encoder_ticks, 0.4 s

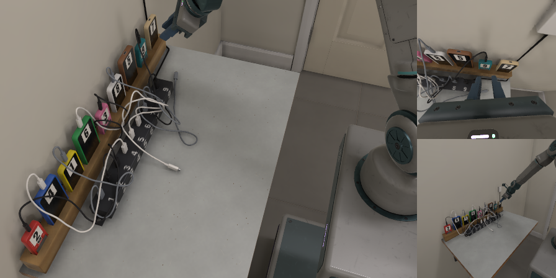R joints 54 40 33 104 2 7 -49, 648 -248 172, 64 0 -77, 18 -97 15, 23. Torso joints 522. Base. Camera 281 528 891, 18 -55 -81, -95 -31 -1
2658,2499,2425,3226,2074,2125,1489,23,522,0,0,2048

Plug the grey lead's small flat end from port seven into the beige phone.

2627,2462,2376,3236,1991,2179,1425,23,522,0,0,2048
